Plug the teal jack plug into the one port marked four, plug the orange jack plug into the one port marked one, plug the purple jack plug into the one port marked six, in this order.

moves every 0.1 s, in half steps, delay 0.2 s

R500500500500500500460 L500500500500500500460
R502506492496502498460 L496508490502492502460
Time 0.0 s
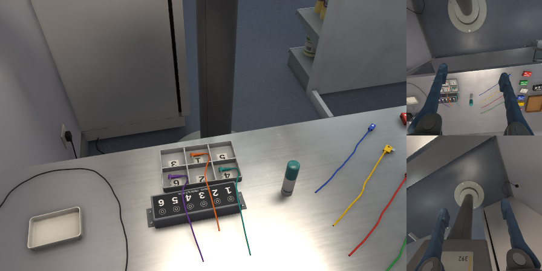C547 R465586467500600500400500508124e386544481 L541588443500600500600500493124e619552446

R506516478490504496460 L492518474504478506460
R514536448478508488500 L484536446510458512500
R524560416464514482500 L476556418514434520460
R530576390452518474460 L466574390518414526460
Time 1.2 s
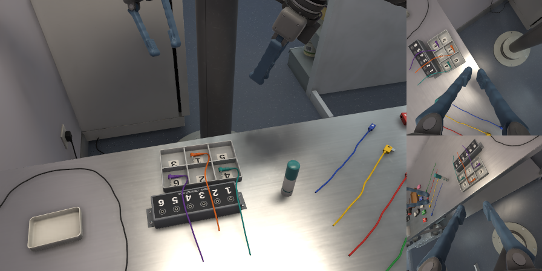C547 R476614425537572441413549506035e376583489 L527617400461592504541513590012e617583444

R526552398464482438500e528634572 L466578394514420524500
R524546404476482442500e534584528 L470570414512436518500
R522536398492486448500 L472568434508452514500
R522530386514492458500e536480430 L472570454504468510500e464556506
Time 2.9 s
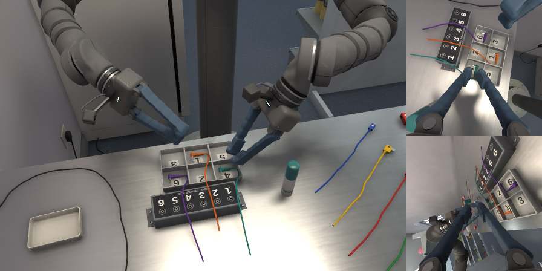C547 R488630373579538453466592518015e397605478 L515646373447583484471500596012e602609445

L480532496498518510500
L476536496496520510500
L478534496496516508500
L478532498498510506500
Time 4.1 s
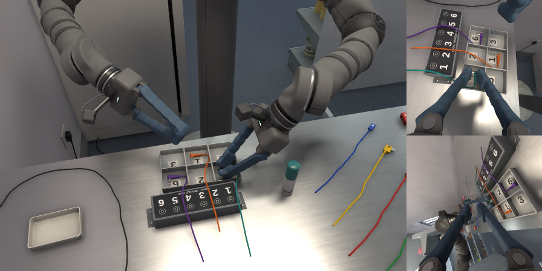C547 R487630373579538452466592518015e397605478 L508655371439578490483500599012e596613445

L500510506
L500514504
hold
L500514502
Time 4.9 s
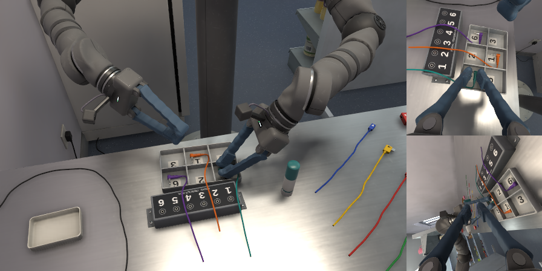C547 R487630374579538452466592518015e397605478 L508655371439578490483500599012e597614445

hold
L500500502
L500506500
L500512500
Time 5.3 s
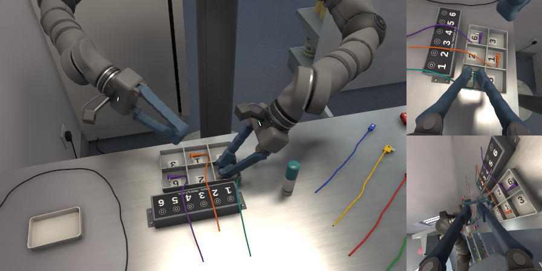C547 R487630373579538452466592518015e397605478 L508655372439579490483500599012e597614445

L500512500
hold
hold
L500508500500500500494
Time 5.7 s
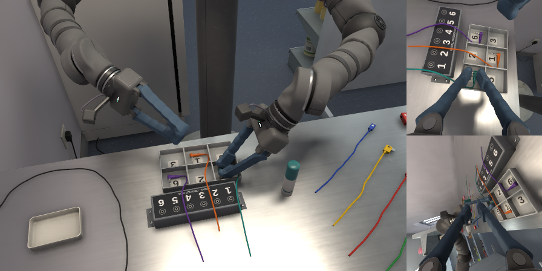C547 R487629374579538452466592518015e397605478 L508656371439578489483500599012e597614445

L500508500500500500494
L500508500500500500494
hold
hold
hold
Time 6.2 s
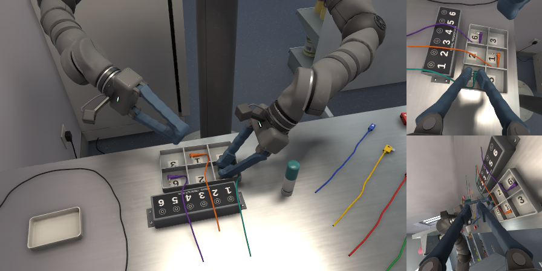C547 R487629374579538452466592518015e397605478 L508656371439578489483500599009e597614446

hold
hold
hold
hold
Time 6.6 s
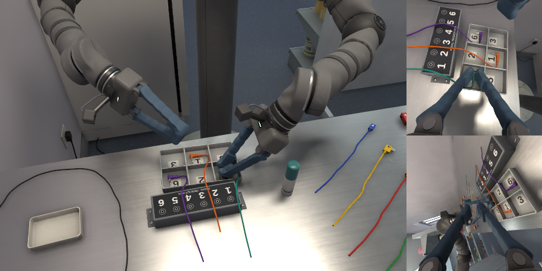C547 R487630374579538452466592518015e397605478 L508656371439578489483500599005e597614446

hold
hold
hold
hold
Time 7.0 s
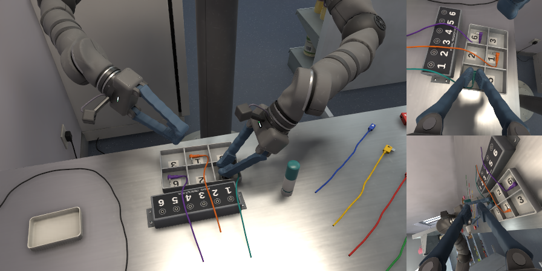C547 R487630373579538452466592518015e397605478 L508656371439578489483500599005e597614446

hold
hold
hold
hold
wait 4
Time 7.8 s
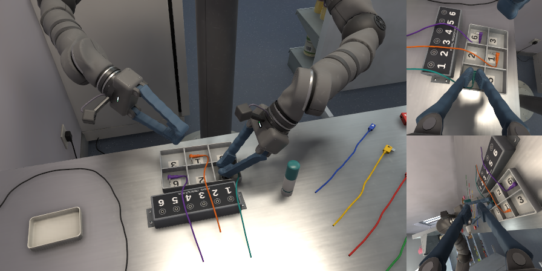C547 R487630373579538452466592518015e397605478 L508656371439578489483500599005e597614446

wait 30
L500498500
L500488500
L500472500
L502454500
L508436504
L516424508e522476496
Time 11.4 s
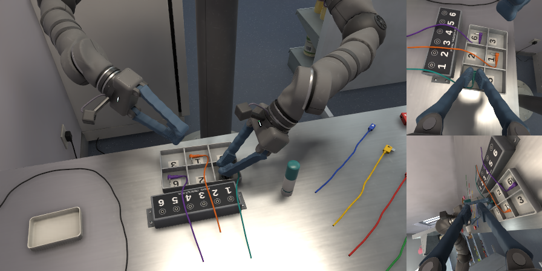C547 R487630373579538452466592518015e397605478 L508654371439578489483500599005e597613445

L534430516
L548446526
L566482534500502500500
L574518540
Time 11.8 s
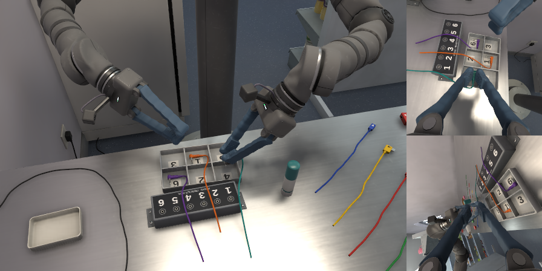C547 R487630373579538452466592518015e397605478 L511643373439578489483500599005e601609444

L560556532502502500500
L536576520
L516576508502502500500
L506564502
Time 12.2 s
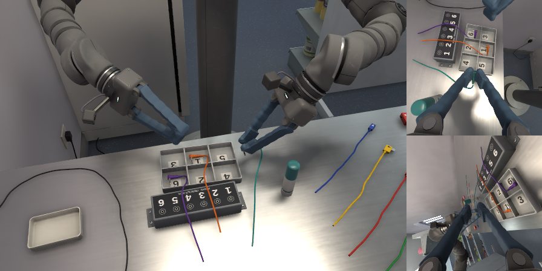C547 R487630373579538452466592518015e397605478 L522644378439579489483501599005e611609451

L502544500
L500528500
hold
L500506500
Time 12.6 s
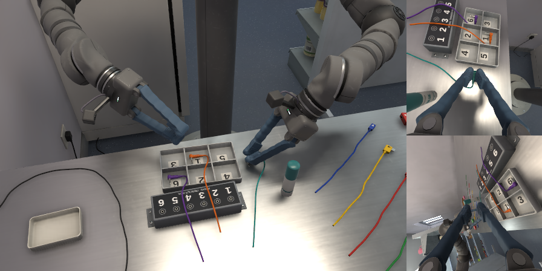C547 R487630373579538452466592518015e397605478 L524655379439579490484500599005e611613453

hold
hold
hold
L500500500500500500511
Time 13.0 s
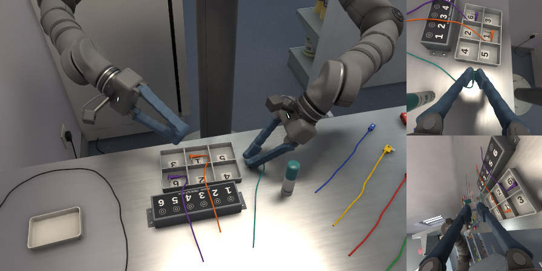C547 R487630373579538452466592518015e397605478 L524657379439579490484500599005e611614454

hold
hold
hold
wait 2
L498502502500500498500
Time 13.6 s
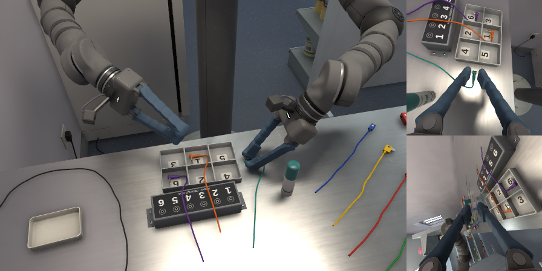C547 R487630373579538452466592518015e397605478 L524657379439579490484500599017e611614454

L500500502500500496500
L500494502504500482500
L504486502508500462500
L508480502510500440500
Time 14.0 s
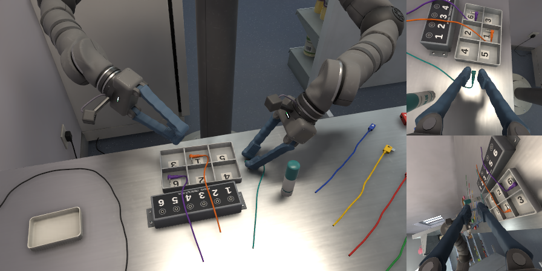C547 R487630373579538452466592518015e397605478 L524657379440579490484500599017e611613453

L516484502512498428500
L522490502514498422500
L526494502514498420500
L526492502514498422500
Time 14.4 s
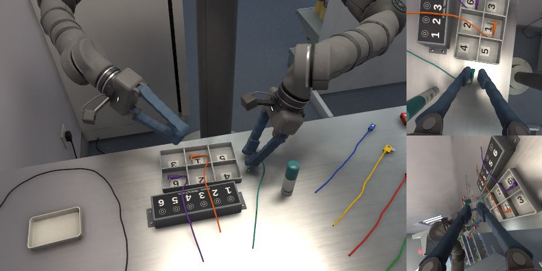C547 R487630373579538452466592518015e397605478 L525655380468595495484500599017e605604444

L524492502512498430500e398402438
L518492502508498446500e418416454
L512492500504498466500
hold
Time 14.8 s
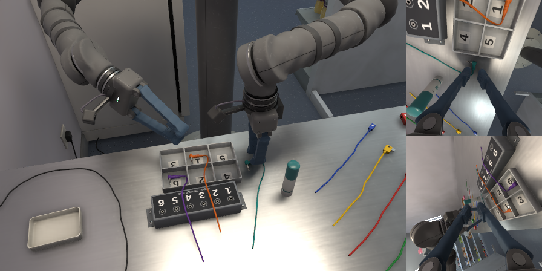C547 R487630373579538452466592518015e397605478 L529654380512599502483500599017e587586430

hold
L500500500
hold
hold
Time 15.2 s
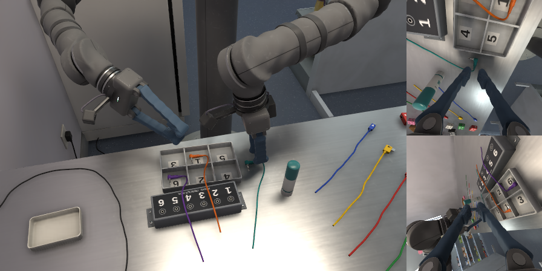C547 R487630373579538452466592518015e397605478 L530653380519598503482500598017e583582429

hold
L502510500
L504518498502498502500
L504526498
L502526498
L500522500
